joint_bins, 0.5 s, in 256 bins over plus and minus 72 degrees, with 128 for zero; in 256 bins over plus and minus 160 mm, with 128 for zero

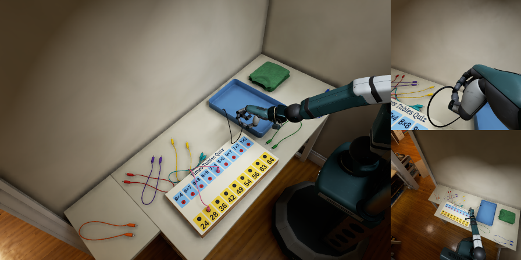R joints -21 -4 136 -21 33, 526 210 208, 40 50 -77, 91 -11 39, 1, tips 16 35 106, 19 58 108, 6 45 63. Torso joints 486. Base. Camera 155 825 1098, 45 -41 -79, -75 -66 -8

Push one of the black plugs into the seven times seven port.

132 136 138 126 171 0 128 128 128 128 128 128 128 128 128 128 128 128 128
